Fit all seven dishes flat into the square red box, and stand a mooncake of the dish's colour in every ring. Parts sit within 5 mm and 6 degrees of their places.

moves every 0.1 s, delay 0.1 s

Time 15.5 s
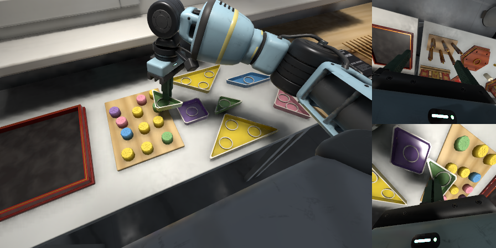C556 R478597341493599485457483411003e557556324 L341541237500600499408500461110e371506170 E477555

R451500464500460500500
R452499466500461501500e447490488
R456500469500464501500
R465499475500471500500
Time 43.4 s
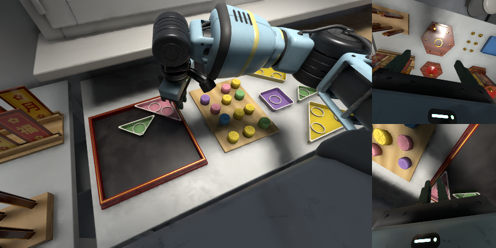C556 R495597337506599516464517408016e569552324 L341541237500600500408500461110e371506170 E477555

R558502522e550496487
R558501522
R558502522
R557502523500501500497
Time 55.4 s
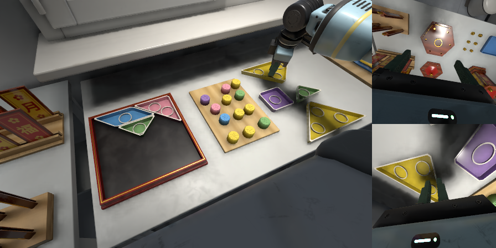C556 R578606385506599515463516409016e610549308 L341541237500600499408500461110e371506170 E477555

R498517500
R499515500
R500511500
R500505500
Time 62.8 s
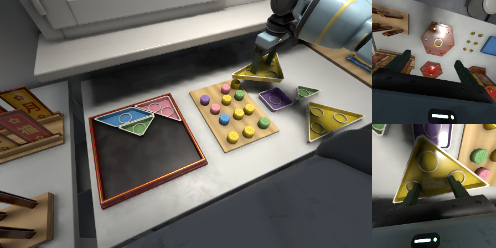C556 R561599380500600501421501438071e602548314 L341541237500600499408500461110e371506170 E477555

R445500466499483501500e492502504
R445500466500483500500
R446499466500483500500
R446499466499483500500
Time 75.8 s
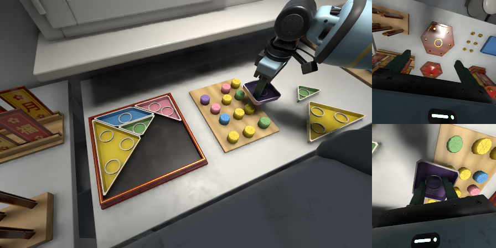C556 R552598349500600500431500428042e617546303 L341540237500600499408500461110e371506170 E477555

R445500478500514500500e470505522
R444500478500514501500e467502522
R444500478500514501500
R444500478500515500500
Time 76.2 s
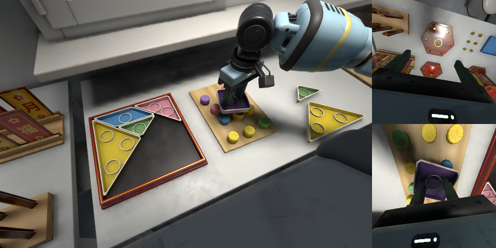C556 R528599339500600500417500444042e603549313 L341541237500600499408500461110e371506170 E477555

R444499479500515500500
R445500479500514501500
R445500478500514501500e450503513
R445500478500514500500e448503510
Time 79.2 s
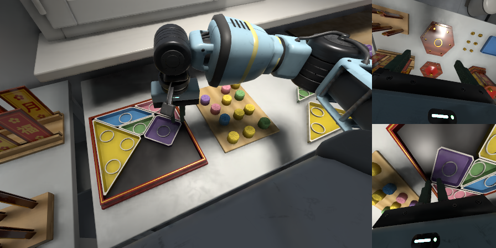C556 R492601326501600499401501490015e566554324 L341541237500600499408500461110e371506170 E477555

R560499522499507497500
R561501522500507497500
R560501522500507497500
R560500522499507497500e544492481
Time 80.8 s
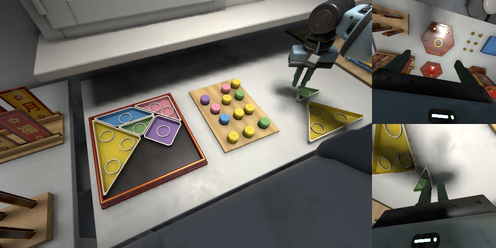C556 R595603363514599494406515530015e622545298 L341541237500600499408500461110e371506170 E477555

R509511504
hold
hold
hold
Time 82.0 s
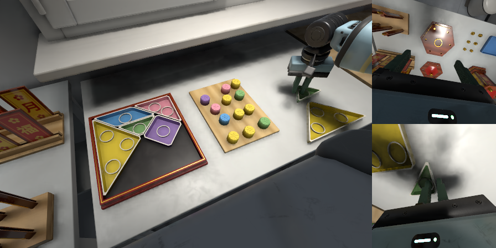C556 R599613366515599494406516531015e621548298 L341541237500600499408500461110e371506170 E477555

R500500500501500500485
hold
R500500500500500500500
R500500500
hold
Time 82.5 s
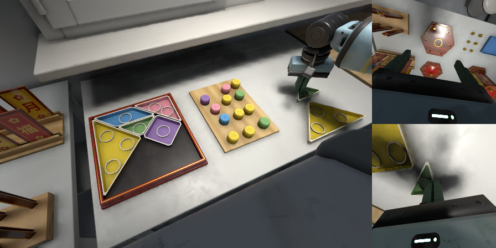C556 R599613366515599495406516531003e621548298 L341541237500600500408500461110e371506170 E477555

hold
R500485500
R497470498500499500500
R484463491500493500500
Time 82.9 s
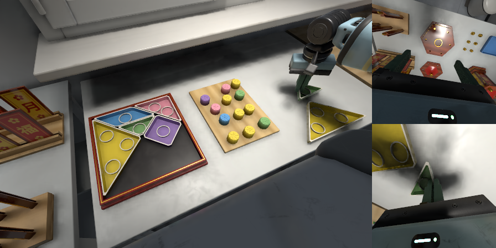C556 R599609366515599495406516531003e622548298 L341541237500600499408500461110e371506170 E477555

R468465481500487500500
R456478474500482500500
R449492470499479500500e498496503
R445500469499477500500
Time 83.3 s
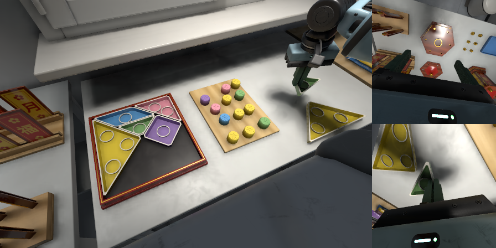C555 R584597357516599499402516511003e623545296 L341541237500600499408500461110e371506170 E477555

R444500468499477500500
R445501467499478500500
R444501468500477500500
R444500468500477501500
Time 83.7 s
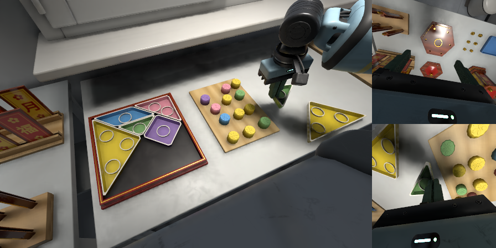C556 R560597343516599504404517477003e619545300 L341540237500600499408500461110e371506170 E477555

R444500468499477501500e472504523
R445501468499478500500e467504525
R445500468500478500500e460504526
R444500468500477500500e455505526
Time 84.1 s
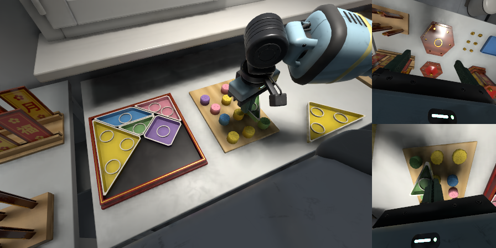C556 R536597329514599509417517446003e607548310 L341541237500600499408500461110e371506170 E477555

R445500469499477500500e450505524
R444500468499478500500e445498522
R444500468500478501500e444491519
R447502469500478501500
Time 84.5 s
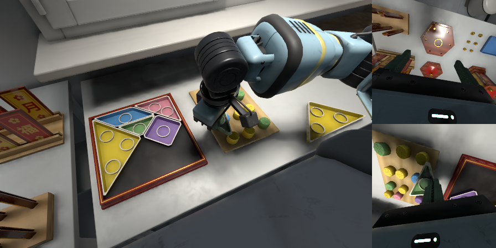C556 R512597315510599513441517421003e585549321 L341541237500600499408499461110e371506170 E477555

R453505472499480500500
R464511479499486500500
R478516487500491501500
R490511494
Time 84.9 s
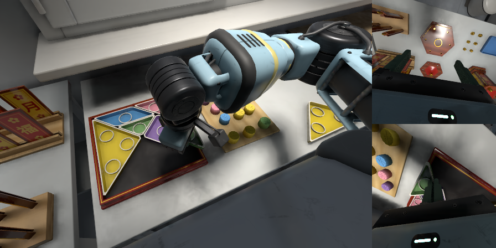C556 R494600304507599515463516409003e563549325 L341540237500600499408500461110e372506170 E477555

R498503499
R500500500500500500500
hold
R500501500
R500506501
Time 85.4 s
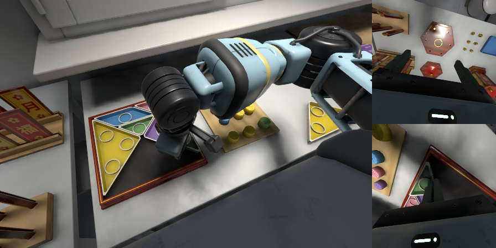C556 R493602303506599515464516408003e561551325 L341540237500600499408500461110e371506170 E477555

R500512501
R500514501
R500514500
R500511500
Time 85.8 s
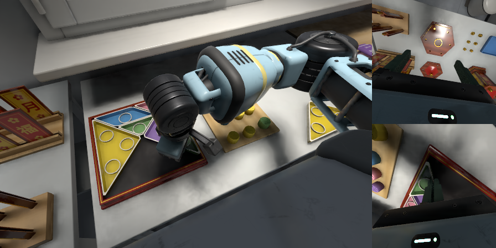C556 R493606303506599515464516408003e561553324 L341540237500600499408500461110e371506170 E477555

R500507500500500500510
hold
R500501500
hold
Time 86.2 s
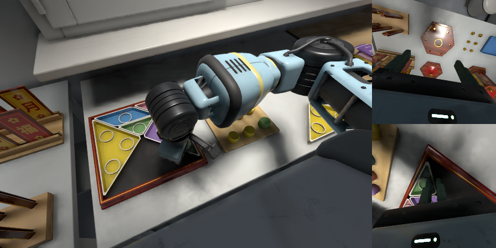C556 R492610304506599515464516408013e561555324 L341540237500600500408500461110e371506170 E477555

hold
hold
R502486500e503489502
R508474502500501501540
R528476507500505501540
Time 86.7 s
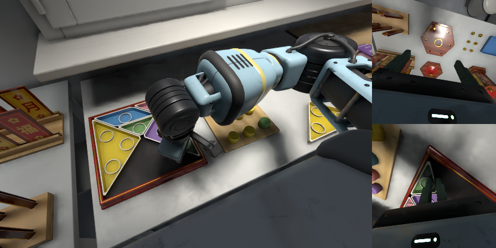C556 R493606304505599515464516408014e562554324 L341541237500600500408500461110e371506170 E477555

R549486511499509501540
R559494514499511502540
R561499514499512502535e573493480
R560500513498512502500
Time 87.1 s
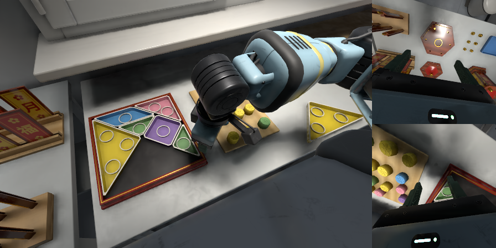C556 R514601309505599513452514414071e582550322 L341541237500600500408500461110e371506170 E477555

R560500513498512501500
R561501514499512501500
R561501514499511501500
R560500514498511501500
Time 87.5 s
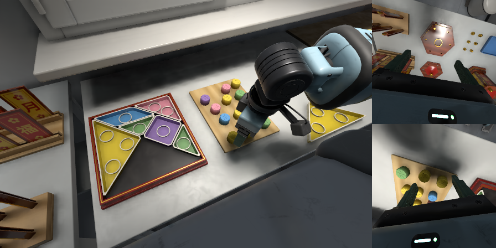C556 R540601315504599510437510423085e612547307 L341541237500600500408500461110e371506170 E477555

R560500514498512501460
R560500514498512501460
R561500514498512502460
R560500513498511502460
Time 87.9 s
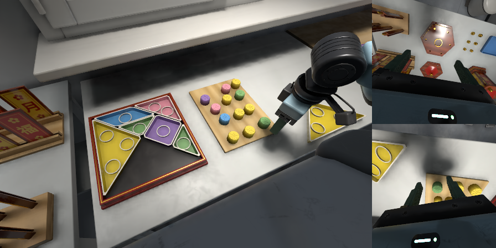C556 R566601321503600507424506435053e632542284 L341541237500600500408500461110e371506170 E477555

R560500513498511501467e517493461
R560500514498512501500
R560501514498512501500
R557503512497511501500
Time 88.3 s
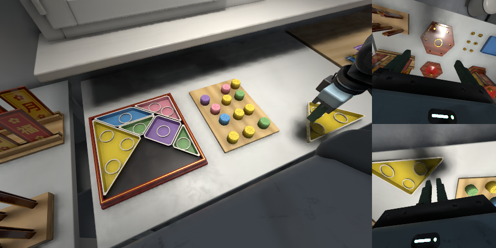C556 R593601327501600503414502449013e640538266 L341541237500600500408500461110e371506170 E477555

R551506512498510501540
R535513508499507500540
R518518504499503500540
R506513502500501500540
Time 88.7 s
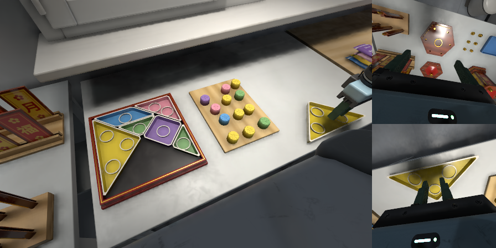C556 R611605331499600500408499460036e641537260 L341541237500600500408500461110e371506170 E477555

R501505501500500499540
R500500500500500499527
hold
hold
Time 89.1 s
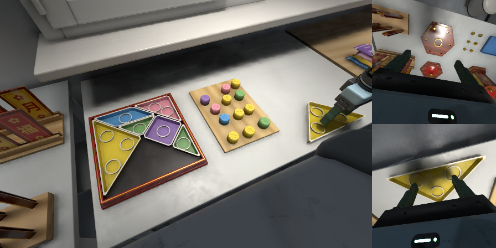C556 R612608331500600500408500461084e641537261 L341541237500600500408500461110e371506170 E477555

hold
R500506500501500501500
R500512500
R500515500
R500514500
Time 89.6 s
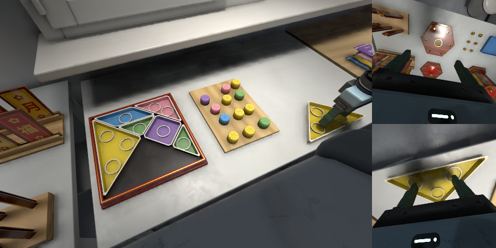C556 R612610331499600501408499461084e641537261 L341541237500600499408500461110e371506170 E477555

R500509500
R499505500e500505501
hold
hold
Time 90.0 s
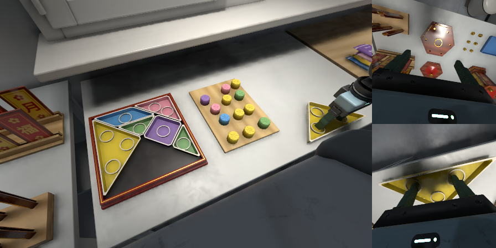C556 R612614331499600501408499461084e641537262 L341541237500600499408500461110e371506170 E477555

hold
R500500501500500500480
hold
R500501500
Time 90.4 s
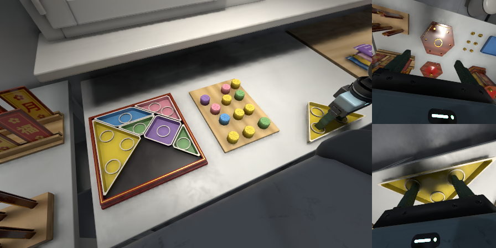C555 R612614331499600501408499461076e641538262 L341541237500600500408500461110e371506170 E477555

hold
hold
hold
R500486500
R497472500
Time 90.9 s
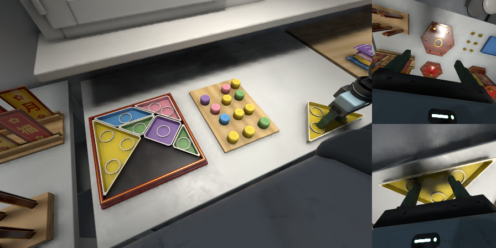C556 R612614331499600500408499461072e641538262 L341541237500600499408500461110e371506170 E477555

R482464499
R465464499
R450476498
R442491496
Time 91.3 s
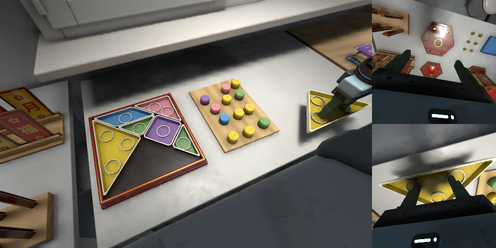C555 R602599331499600501408500461072e641537262 L341541237500600499408500461110e371506170 E477555

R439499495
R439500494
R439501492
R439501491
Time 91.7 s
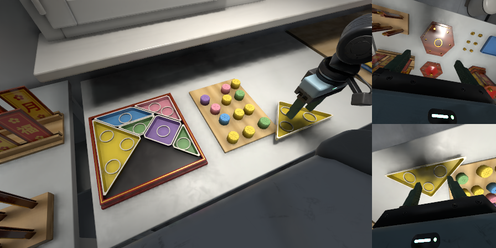C556 R575598328499600500408499461064e636540276 L341541237500600499408500461110e371506170 E477555

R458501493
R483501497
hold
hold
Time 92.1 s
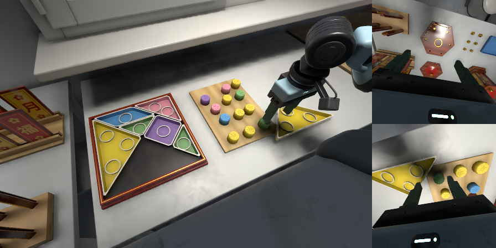C556 R561599326499600500408499461064e629543289 L341541237500600499408500461110e371506170 E477555

hold
hold
R510500502499500500520
R522500505498500501500
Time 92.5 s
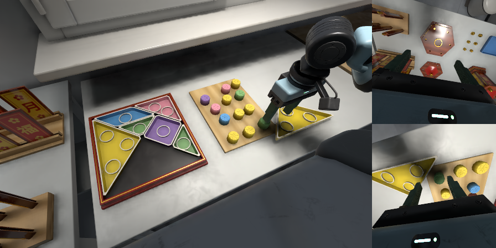C556 R561599326499600500408499461064e629543288 L341541237500600499408500461110e371506170 E477555

R534500507496500502500
R542501509495499502500
R542505509495499502500
R538510508496500502500
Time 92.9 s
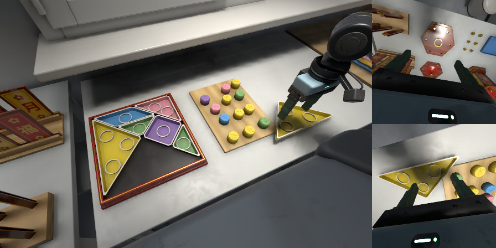C556 R577599330496600494408494460084e634541280 L341541237500600500408500461110e371506170 E477555

R525515506497500501500
R512517503
R504512501
hold
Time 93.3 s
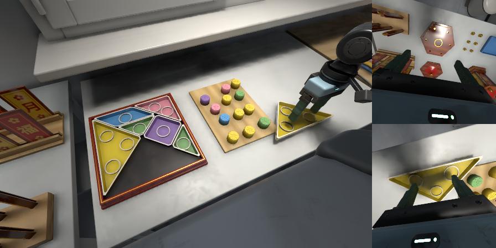C556 R586606331495599490409491460084e636540276 L341541237500600500408500461110e371506170 E477555

hold
hold
R500506500
R500512500501500500500
R500514500
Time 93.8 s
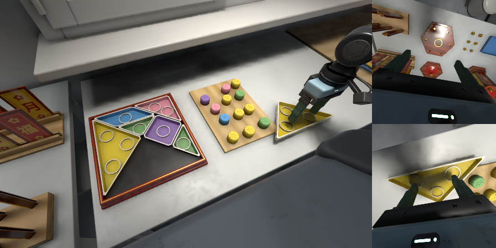C556 R586607332495599491409492460084e636540276 L341541237500600500408500461110e371506170 E477555

R499513499
R499510499
R500505499
R500502500
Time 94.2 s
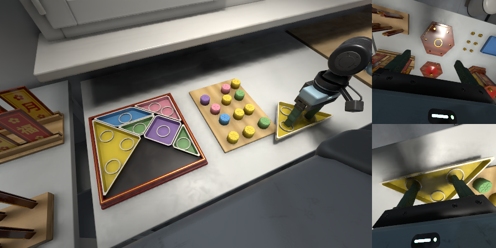C556 R586612331495599491409492460084e636540277 L341541237500600499408500461110e371506170 E477555

hold
hold
R500500500500500500480
hold
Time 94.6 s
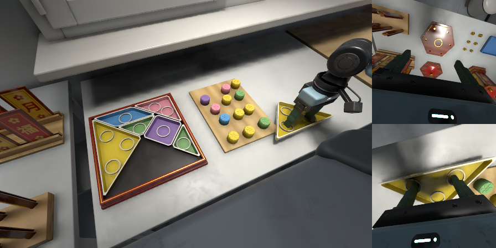C556 R586613331495599491409492460084e636540277 L341541237500600499408500461110e371506170 E477555

hold
hold
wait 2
R500492500501500499500
R500484500502500499500
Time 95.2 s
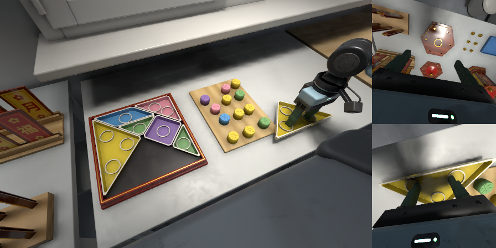C556 R586613331495599491409492460072e636540277 L341541237500600499408500461110e371506170 E477555

R500479500504500498500
R500477500506500497500
R500480500505500497500
R500487500503500498500
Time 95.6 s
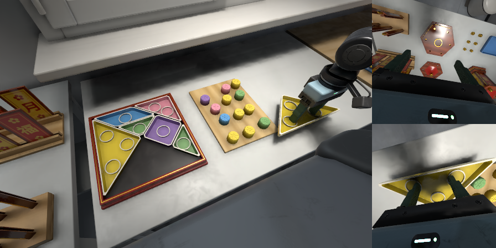C556 R586605331498600497408497460072e637539274 L341541237500600499408500461110e371506170 E477555

R500494500502500499500
hold
R500499500
hold
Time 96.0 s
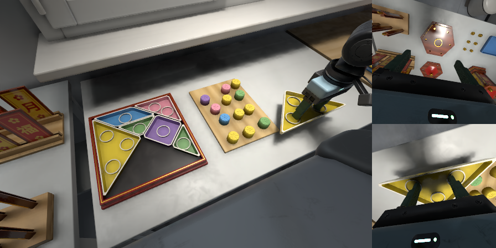C556 R586601331500600500408500460072e637538273 L341541237500600499408500461110e371506170 E477555

R498498499
R487494496
R474490492
R458492486
R446497481
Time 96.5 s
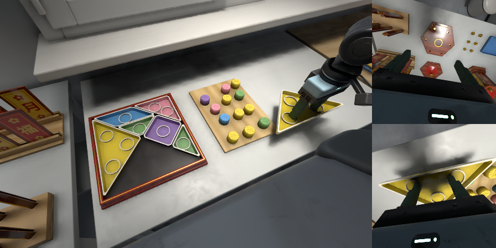C556 R580599329500600500408500460072e636539276 L341541237500600499408500461110e371506170 E477555

R440499479
R440499479e472511542
R440500480
R440499480
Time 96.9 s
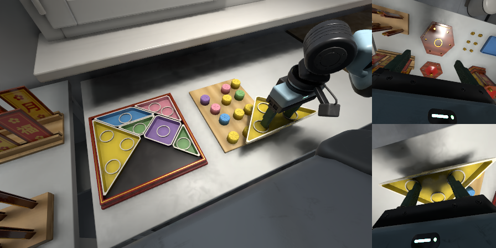C556 R556599321501600500408500460072e627544291 L341541237500600499408500461110e371506170 E477555

R440500479
R440500479500500501500e448512541
R440500479e442507538
R440499480
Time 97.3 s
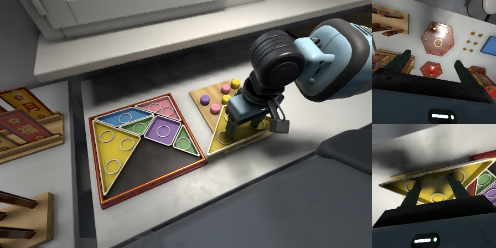C556 R530599311501600500408501460072e607550311 L341541237500600499408500461110e371506170 E477555

R440499480
R440499479
R439499478
R440500479e433502507
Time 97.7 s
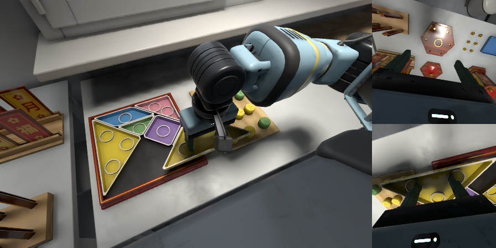C556 R504598303501600500408501460072e577553323 L341540237500600499408500461110e371506170 E477555

R443502480e438501501
R448505482e445503496
R462511486e460507494
R476514492e477508495
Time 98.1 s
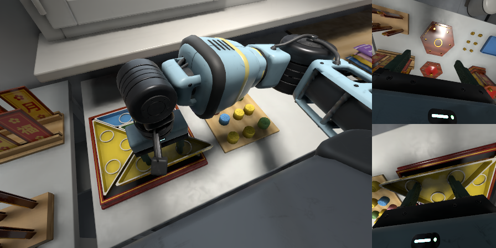C556 R479600294501600500408501460072e550555324 L341541237500600499408500461110e371506170 E477555

R490510497e492506498
Re500502500
R500500500
hold
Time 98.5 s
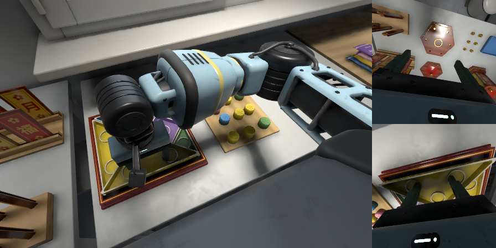C556 R473604292501600500408501460072e543557322 L341541237500600499408500461110e371506170 E477555

R500501500
R501505499499500501500
R501510499
R501513500
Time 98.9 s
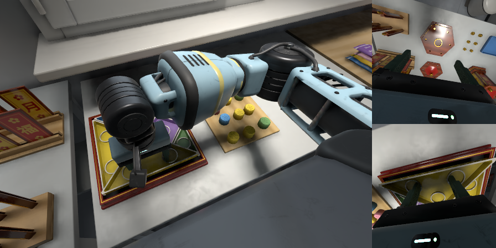C556 R473605291500600500408500460072e544558322 L341541237500600499408500461110e371506170 E477555

R500513500
R500510500
R500506500500500500510
R500503500500500500509
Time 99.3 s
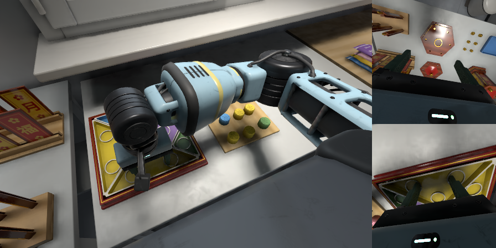C556 R473610291500600499408499460072e545561322 L341541237500600499408500461110e371506170 E477555

hold
hold
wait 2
R501487500
R503474504500500500463
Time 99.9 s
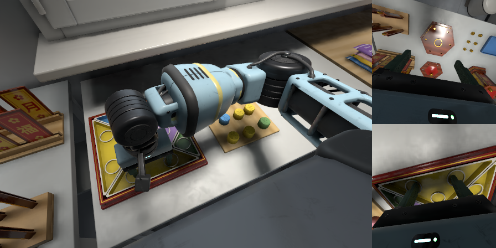C556 R473611291500600499408499460081e545561321 L341541237500600499408500461110e371506170 E477555

R516474518
R531483533e540486508
R540492543e551488506
R541497544
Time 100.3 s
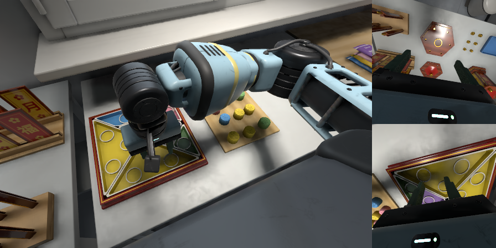C555 R480602299500600499408499460043e553556324 L341541237500600500408500461110e372506170 E477555

R541500544
R540501544500500499500
R541501544
R540500543
